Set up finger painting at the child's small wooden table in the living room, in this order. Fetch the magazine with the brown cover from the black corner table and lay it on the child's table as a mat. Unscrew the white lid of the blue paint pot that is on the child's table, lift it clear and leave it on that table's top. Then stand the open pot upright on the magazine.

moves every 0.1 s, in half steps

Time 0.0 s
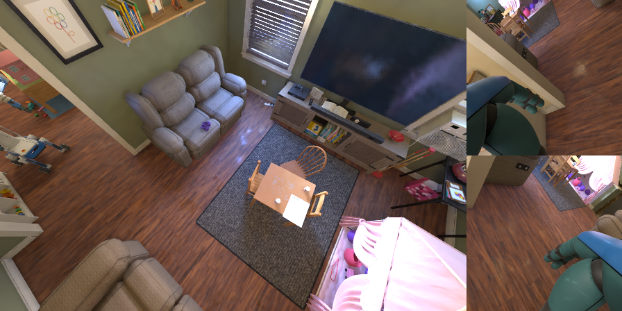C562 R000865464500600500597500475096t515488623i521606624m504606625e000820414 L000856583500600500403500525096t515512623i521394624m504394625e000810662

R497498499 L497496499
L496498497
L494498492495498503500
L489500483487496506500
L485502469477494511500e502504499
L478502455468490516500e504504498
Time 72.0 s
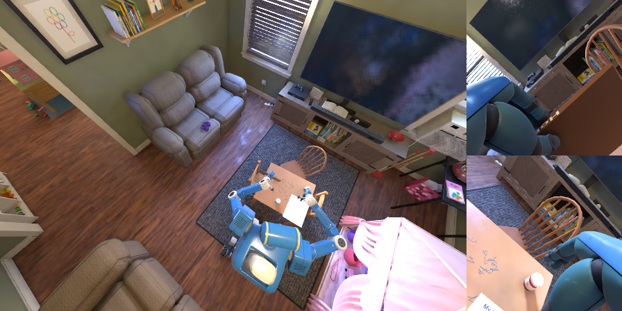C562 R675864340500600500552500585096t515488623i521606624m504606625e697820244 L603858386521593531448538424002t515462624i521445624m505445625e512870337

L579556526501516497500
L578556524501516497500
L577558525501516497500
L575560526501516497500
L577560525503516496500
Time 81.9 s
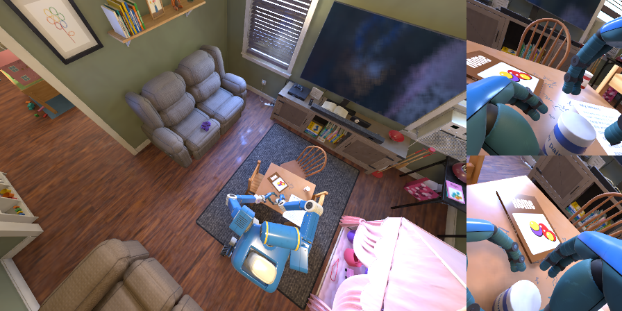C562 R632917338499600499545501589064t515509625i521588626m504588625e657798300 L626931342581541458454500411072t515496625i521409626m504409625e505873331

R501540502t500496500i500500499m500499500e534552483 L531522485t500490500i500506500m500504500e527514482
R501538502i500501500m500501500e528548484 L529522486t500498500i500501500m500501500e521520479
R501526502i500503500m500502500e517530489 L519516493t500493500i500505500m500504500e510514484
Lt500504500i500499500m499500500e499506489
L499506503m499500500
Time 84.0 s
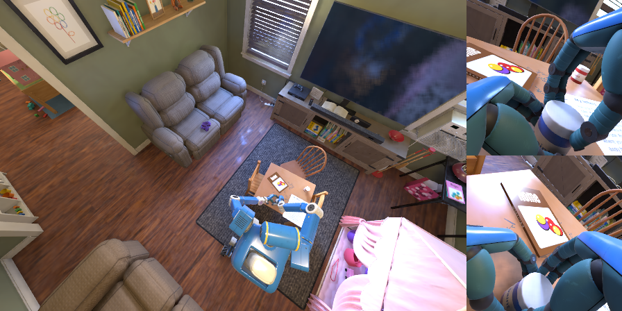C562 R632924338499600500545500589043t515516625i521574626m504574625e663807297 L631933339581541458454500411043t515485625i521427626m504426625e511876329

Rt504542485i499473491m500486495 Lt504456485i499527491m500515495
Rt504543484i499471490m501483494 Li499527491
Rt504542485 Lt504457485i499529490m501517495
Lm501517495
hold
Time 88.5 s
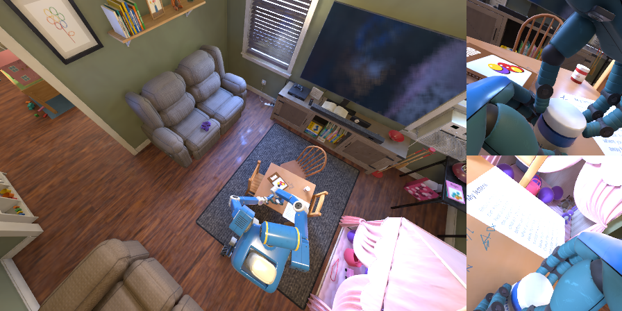C562 R632923338500600500574500433040t515517624i522572625m504572625e644821304 L631934339581541458454500411040t516484625i522429625m505428625e511876328

R502504504500396500500e534468492
R500504504501396502500e543478488
R500504504501396502500e544472485
R502504504500398500500 Le493500499
R501498502500420500500
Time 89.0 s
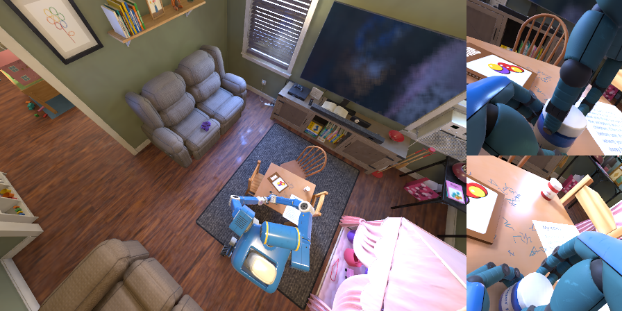C562 R632923338500600500598500519040t515517624i522572625m504572625e653815302 L631933339581541458454500411040t516483625i522429625m505428625e512875329

R500490500500458500500
R499468503
R500442504
R502440504
R501468502
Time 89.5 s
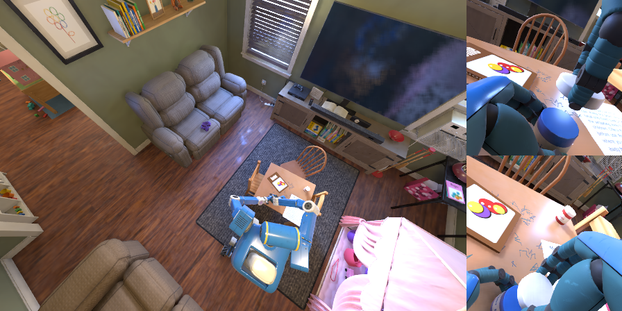C562 R632913338500600500593500537040t515517624i522572625m504572625e656804301 L631933339581541458454500411040t516483625i522429625m505428625e511876329

hold
hold
hold
hold
R538502524500492500500
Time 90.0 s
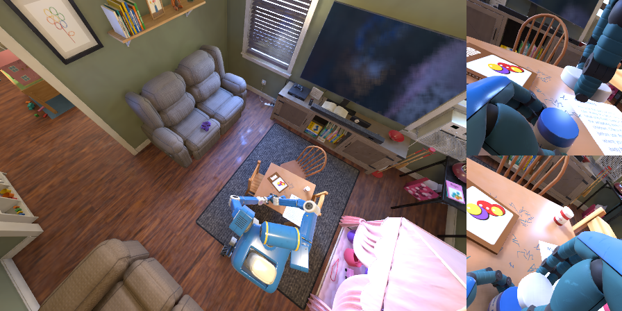C562 R632912338499600500593500537040t515517624i522572625m504572625e656803301 L631933339581541458454500411040t516483625i522429625m505428625e511876329

R576500546500486500500
R598500559500482500500
R596504556500480500500
R596506556500480500500
R594508556500482500500
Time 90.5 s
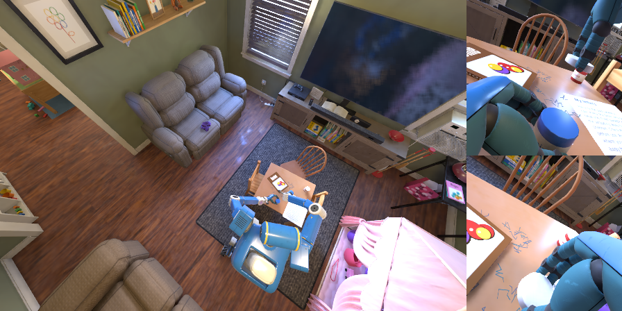C562 R654912351500600500586500550040t515517624i522572625m504572625e665801296 L631933339581541458454500411040t516483625i522429625m505428625e511876329

R592512557500482500500e538516473
R594518556500482500500 Lt504456484i498527491
R595524554500482500500
R589530555502480499500e515540486
R584546553502480499500e512564483 Le493500495
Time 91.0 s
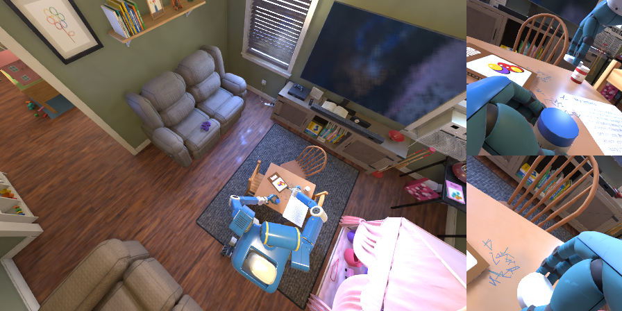C562 R680916365500600500576500565040t515517624i522572625m504572625e670810292 L631933339581541458454500411040t516483625i521429625m505428625e511876329

R579562548500482500500
R560582537500482500500
R542590531502482499500
R520574519502488499500
R508544512
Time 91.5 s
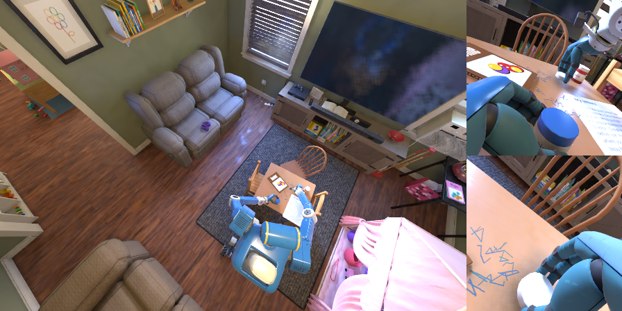C562 R691933372500600500566500575040t515517624i522572625m504572625e664834290 L631934339581541458454500411040t516483625i521429625m505428625e511876328

R500526509
R501522506
R502518508
hold
hold
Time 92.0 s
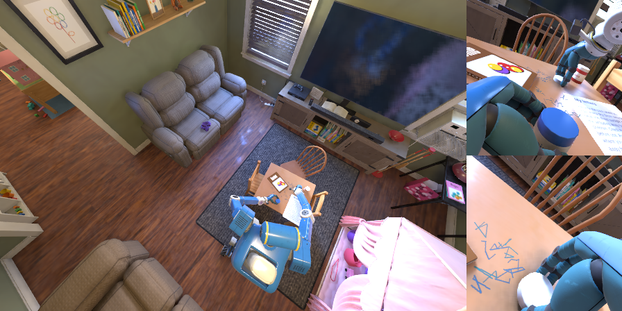C562 R691936372500600500566500575040t515517624i522572625m504572625e661839290 L631933339581541458454500411040t516483625i521429625m505428625e511876329

hold
hold
hold
R505508511
Rt505543484i498471490m502484494
hold
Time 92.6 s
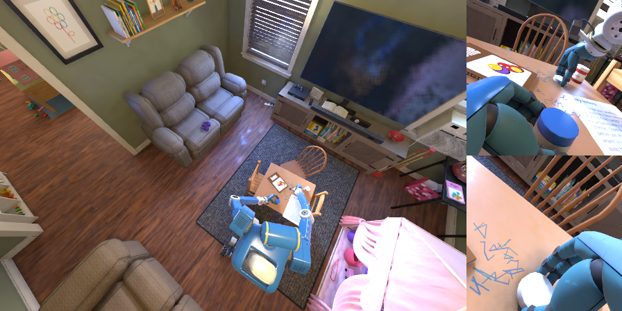C562 R691936372500600500566500575040t516517624i521572625m504572625e660840290 L631933339581541458454500411040t516483625i521429625m505428625e511876329

hold
Rt502528493i499482495m500490497
Rt499505500i501497500m500498500
Rt499498500i501502500m500502500
Rt499497500i501504500m500504500
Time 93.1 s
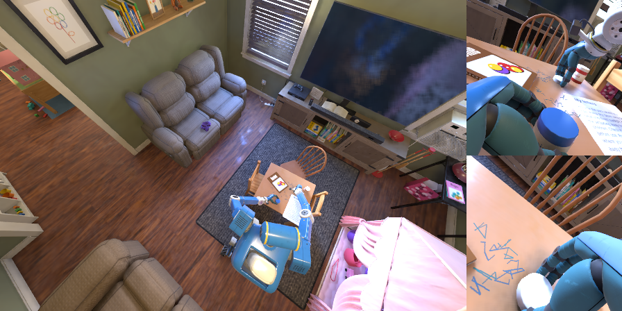C562 R691936372500600500566500575045t516514625i521574626m504573626e660840290 L631933339581541458454500411040t516483625i521429625m505428625e511876329

Rt500494499i500508500m500508500
Rt500488499i500516499m500516499
Rt500492500i500512500m500517499
Rt500497500i500505500m500513499
Rm500501500
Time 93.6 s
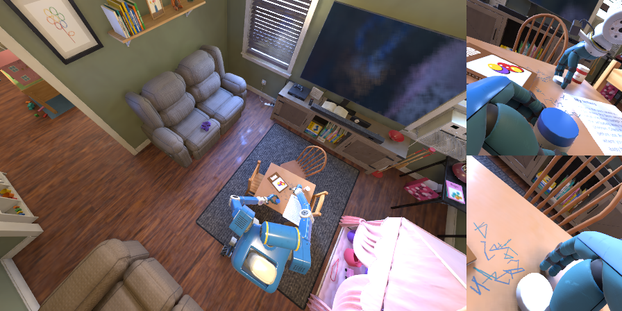C562 R691936372500600500566500575070t516504624i521588625m504591625e660840290 L631933339581541458454500411040t516483625i521429625m505428625e511876329

Rt500502500m500496501
R504498507
R504478507
R504458505t500501500m500499500 L502498508
R504442498 L504482522500498500500e482514473
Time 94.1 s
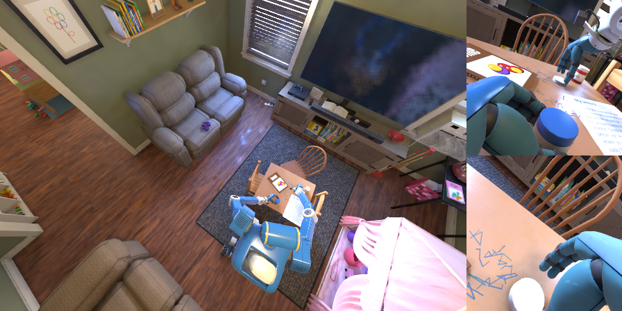C562 R691930372500600501566500575065t515507624i521587626m504587626e664833290 L632933339581541458454500411040t516483625i521429625m505428625e511876329

R503434492 L508466534499496498500e482536431
R501430479 L506464548499494498500e493544412
R499426461 L505474569500490500500e509530440
R498428441 L510476580500490500500e519508484
R496438428 L512486588500490500500e521494521
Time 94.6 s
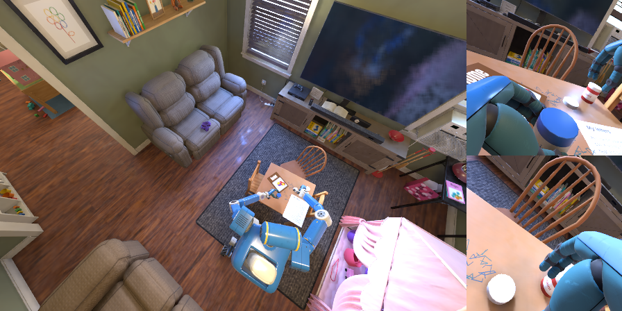C562 R691913364500600501567499575065t515507624i521587626m504587625e678810285 L634924352583541463459500409040t516483625i521429625m505428625e512882318

R496448419 L514492589500490500500e523484538
R495456411 L512498590500488500500e526486536
R496462409 L513502587500490500500e535492521
R495470407 L513506587500490500500e545500505
R495478427e537472424 L514510589500490500500e557500499
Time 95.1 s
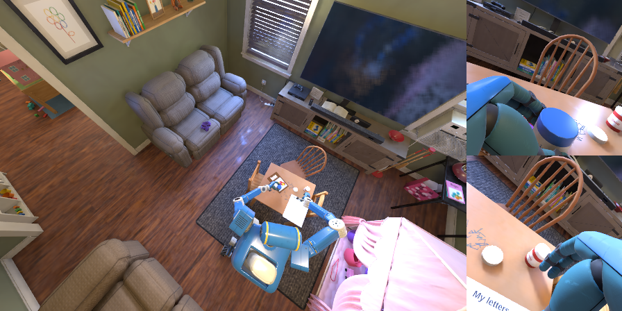C562 R690900338500600501566499575065t515507624i521587626m504587625e690794267 L638922376587541471468500405040t516483625i521429625m505428625e522879325

R497492462 L512516590502490499500e563496502
L511528586502490499500e572492503
L510544580501488502500e585484505
L507548556
L504538527501496502500
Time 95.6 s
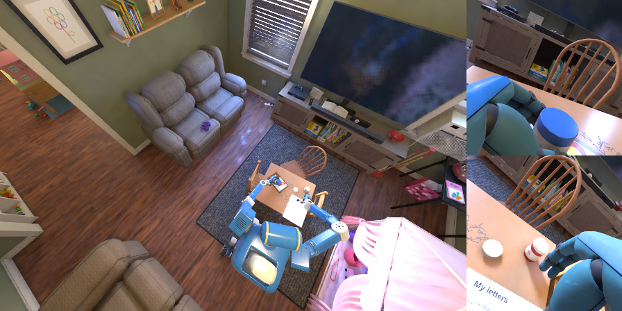C562 R689899336500600500566500575065t515507624i521587626m504587625e692793262 L640929393589540477475500403040t516483625i521429625m505428625e544875326

L501528511
L499522507
L500518504
L501514506
hold
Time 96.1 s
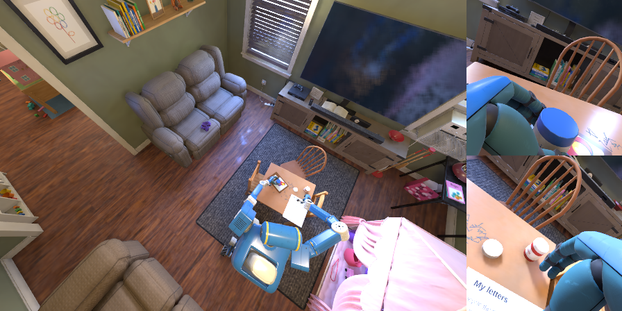C562 R689899336500600500566500575065t515507624i521587626m504587625e692793262 L640932394589541478476500403040t516483625i521429625m505428625e549873327

hold
hold
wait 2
R500502500 L500510504
R499500498
L503510505
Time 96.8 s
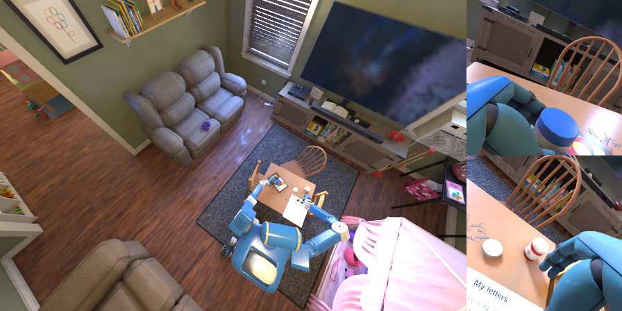C562 R689899335500600500566500575065t515507624i521587626m504587625e692793262 L640932394589541478476500403040t516483625i521429625m505428625e549873327

hold
hold
hold
Lt502472493i499517496m500509498
Lt500495500i500503500m500502500
Lt500502500i500498500m500498500
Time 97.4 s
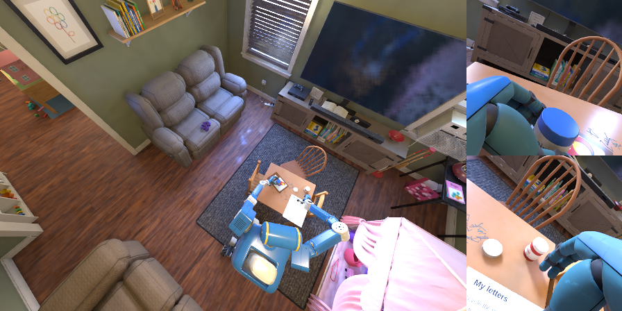C562 R689899335500600500566500575065t515507624i521587626m504587625e692793262 L640932394589541478476500403041t516484625i521428626m504428625e549873327

Lt500504500i500497500m500496500
Lt500507499i500492500m500492500
Lt499513499i500483499m500483500
Lt499509499i500487499m500488500
Lt499504500i500493500m500493500
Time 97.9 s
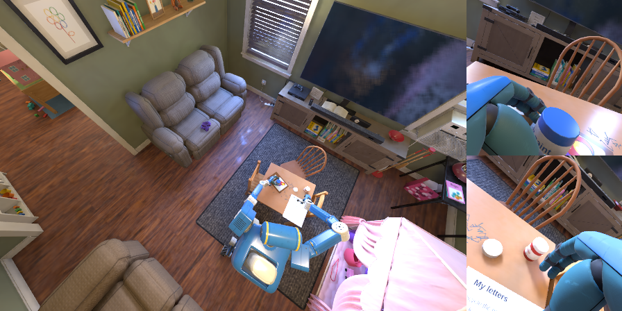C562 R689899335500600500566500575065t515507624i521587626m504587625e692793262 L640932394589541478476500403064t516494624i521416626m504415625e549873327

Lt500499500
Lt500498500
L496506506t500498500
L488500508
L480496510
L477492511
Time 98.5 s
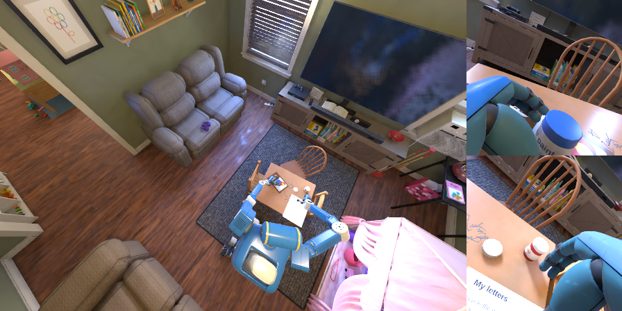C562 R689899335500600500566500575065t515507624i521587626m504587625e692793262 L638931394589541478476500403067t515494624i521412626m504412625e546874326

L470486512t500503500i500497500m500497500
L454470516
L442458517
L435448518
L439442516
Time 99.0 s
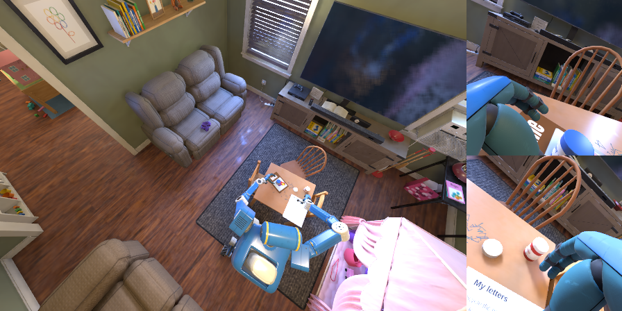C562 R689899335500600500566500575065t515507624i521587626m504587625e692793262 L628923397588541478476500403072t515497624i521410626m504409625e527877328

L443440516e392474530
L457448512e412470530
L475472508e448480516
L493494504e479494502
Le490500498
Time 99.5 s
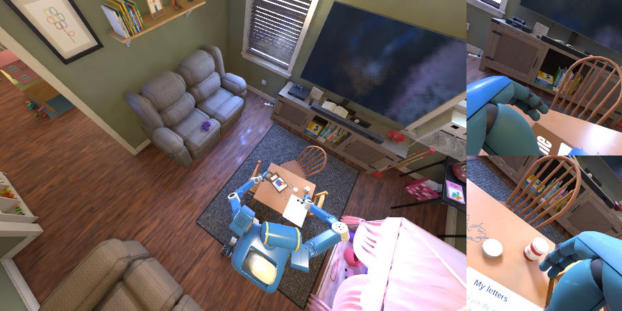C562 R689899335500600500566500575065t515507624i521587626m504587625e692793262 L617910399589541478476500403073t515497624i521410626m504409625e511872333

hold
hold
hold
hold
hold
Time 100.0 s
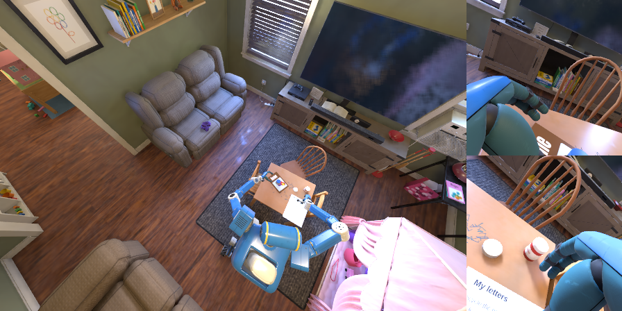C562 R689899335500600500566500575065t515507624i521587626m504587625e692793262 L617910399589541478476500403073t515497624i521410626m504409625e511873333

hold
hold
hold
